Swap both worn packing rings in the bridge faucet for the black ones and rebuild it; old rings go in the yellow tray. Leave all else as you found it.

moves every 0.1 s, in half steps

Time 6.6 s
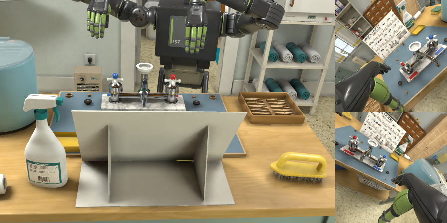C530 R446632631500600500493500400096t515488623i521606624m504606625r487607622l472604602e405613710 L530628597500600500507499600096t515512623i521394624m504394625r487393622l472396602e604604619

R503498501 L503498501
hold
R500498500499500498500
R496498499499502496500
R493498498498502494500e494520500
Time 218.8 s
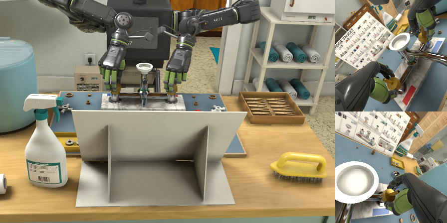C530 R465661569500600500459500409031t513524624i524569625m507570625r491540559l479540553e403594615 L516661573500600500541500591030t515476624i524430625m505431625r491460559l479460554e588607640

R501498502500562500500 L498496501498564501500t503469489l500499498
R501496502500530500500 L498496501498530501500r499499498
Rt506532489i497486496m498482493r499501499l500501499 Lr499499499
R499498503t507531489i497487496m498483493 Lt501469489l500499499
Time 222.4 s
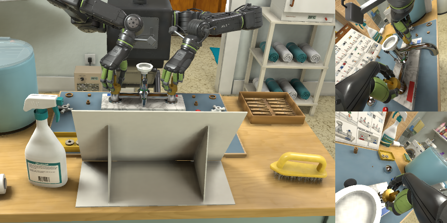C530 R465661569500600500435500424030t512524624i524569625m505570626r490540559l479540554e411594613 L516661573500600500565500576030t519476624i524431626m505430625r490460559l479461554e590612640

R497498503500502500500t505522494i498490498m500488496r500500498 L497498503500502500500t497479494i498511497m501511496r500500499
R497498503500506500500t501507499i500497499m500496499r500500501l500500501 L499498503500508500500t500494499i500503499m500503499r500500501l500500501
R497498503500502500500t499499500i500501500m500501500 L499498503500504500500t501501500i500498500m500499500
R497498503500470500500t499497500i500503500m500503500e477496508 L499498503500470500500t501503500i500496500m500497500
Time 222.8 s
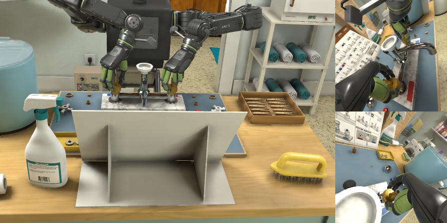C530 R465660569500600500434500425033t512523624i525570625m505571626r490540559l478540553e411594613 L516661573499600500567500574032t520477625i524430625m505429626r490460559l479460554e590613640

R499498503500436500500t499496500i499504500m500505500 L499498503500436500500t500505500i500495500m500495500
R497498503498442501500i500503500 L497496503499440498500m500497500
R496498501498472501500i500501500m500502500 L496496501498470501500e487478500
Rt501499500m500499500r500500502l500499502 Lt498501500m500501500r500500502l500500502
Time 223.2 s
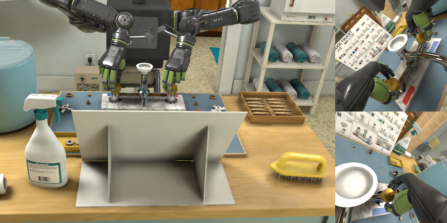C530 R464661570499600500463499407040t511519624i525574625m505576626r490540560l478541554e402594615 L515660574500600500537500593041t520481625i524425625m505425626r490460560l478460554e588607640

Rt503500500m501498500r500501503l501498503 L502500499500500500500t497500500i499501500m501501500r500499503l500500503
Ri499500500r500500504 Lt496499500r500500504
R499496503r500500504l501499503 Lr500499503
Rm500500499r500500502 Lr500500502l500500502
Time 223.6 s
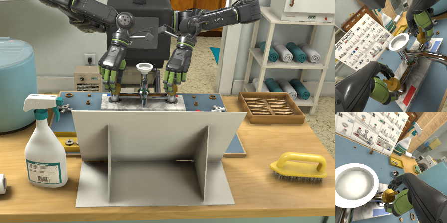C530 R465661569499600500463499407039t514519624i524574625m506574626r490540563l479539557e402594615 L516661573500600500537500593040t517481625i524426625m506426626r490460563l478460557e587606640

Rt501500500r500500502 Lr500500502
Rl500501501
Ll501500501
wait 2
R501498502500494500500t500505500i500495500m500496500 L499498503500494500500t499494500i500505500m500506500
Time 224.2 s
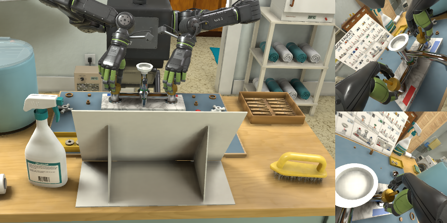C530 R465660569499600499463499407039t515519624i524574625m506574625r490540566l479539559e402594615 L516661573500600500537500593040t516481625i524426625m506426626r490460566l479460559e587606640

R501496502500488500500 L499498503500488500500
R499498503500488500500t500505500i500495500m500496500 L499498503500490500500i500505500m500506500
R496498501499498498500t500506499 L499498503500498500500t501493498i500503499m500504498
R498498501499530498500t501520495i499491498m500492498r500500498l500500498 L499498503500530500500t503479494i499509497m500510496r500500498l500500498
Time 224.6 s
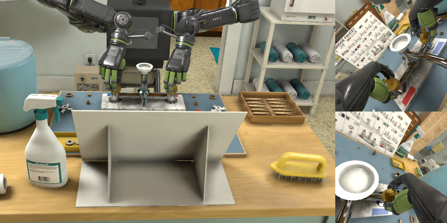C530 R465660569500600499469499405034t515521625i524570626m506571625r490540566l479539559e401595616 L516661573500600500531500595034t514478625i524429626m506429626r490460566l479460559e587605640

R499498503500564500500t503532489i498485495m500487495r500500497 L499498503500564500500t504467488i498515495m499516493r500500497
R501498502501566502500t503536487i498483495m500485494l501500497 L499496503498566501500t504465487i498517495m500517493l500500497
R497500503500538500500t505535487i498482495m499482493r500500497 L497496503498538501500t501466487i498519495r500500497
Rr500500497l501501498 Lt498467488r500500497l501499498
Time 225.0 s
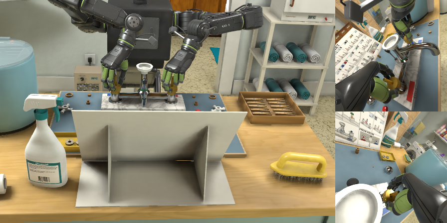C530 R466660569499600500437499423029t512525624i524568625m507572625r490540563l479539557e411594614 L516661573499600500563501577031t520475624i524429625m505431625r490460563l479460556e590612640

R493500504500502500500t508533488i497484495m499480493l500500498 Ll501499498
Rm499481493r500500497l500500498 L495494504500502500500t496467488r500500497l500499498
Rt507532488i496485495m499482493l500500498
Rt507530490i497486496m499483494r500501497l500501498 Lt496467487r500499497l500500498
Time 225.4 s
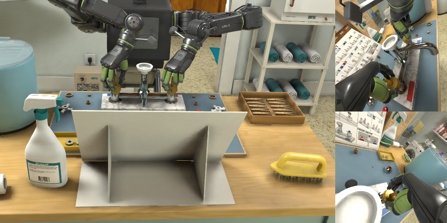C530 R465660569500600499435499424029t513525624i525567625m506571625r491540560l479540554e411594614 L516661573499600500565500576030t519476624i524430625m505431625r491460560l479459554e590612640

Rt507529490i497487496m500484494l500501498 L495496504500504500500t497479494i498511498m500510497r500500499l500500499
L495496504499508498500t500496500i500502500m500502500r500500501l500500501
Rt506528491r499501498l500501499 L497496503499498498500t501502500i500498500m500498500e498492501
L497496503500464500500t500504500i500496500m501496500e491470505
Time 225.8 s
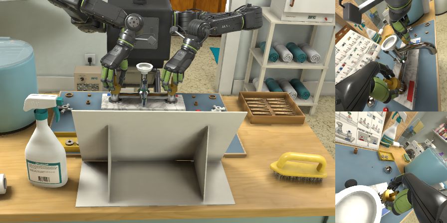C530 R465660569500600499435499424030t514525624i524568625m507571625r490541557l479541552e411594614 L516661573500600500566500575033t520477625i525429626m505430626r491460559l478459554e590612640

L497498503500432500500
L497498503500416500500
Rt506528491r500502499l500500499 L496498501500412500500i500501500
L498496501500436500500t499501500i500501500r500500501l501501501
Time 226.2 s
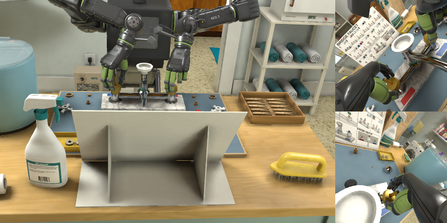C530 R465660569500600499435499424030t514525624i524568625m507571625r490542556l478541551e411594613 L516661574499600500523500597039t519480624i524425626m506426625r491460560l478459554e584603639

L498498501499470498500
Lr500500501
Lt499501500r500500502l500500501
Lt496498500i499503500m501503500r499500505l500501505
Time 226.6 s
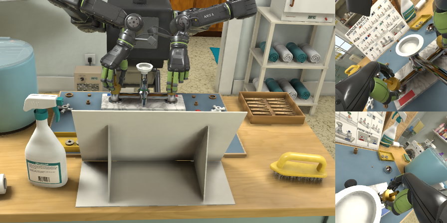C530 R465660569500600499435499424030t515524624i524568625m507571625r490543555l478541551e411594613 L516661574500600500502500600039t518481624i524426626m506426625r491460561l479460555e582601638

L499496503500496500500t497495500i499506500m501505500l500501504
L499496503500490500500m500505500
L497498503500490500500t499496500i500501500m500500499e489490498
L497498503500492500500t500492498i499506498m500505498
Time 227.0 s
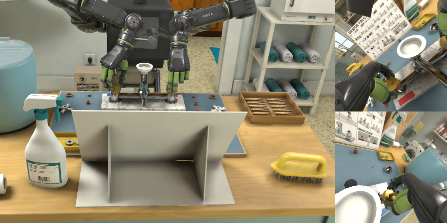C530 R465660569500600499435499424030t515524624i524568625m507571625r490543555l478541551e411594613 L516661573500600500497500600035t515478625i524428626m506428626r490460565l479461559e581600638

L497498503500522500500t502479494i499512497m500511496r500500498l500499498
L499498503500564500500t504468489i498519495m499518494r500500497l501500497
L499496503500586500500t504467488i498520495
L497496503498586501500t500467488m500517494r500500497l501500498e536544511
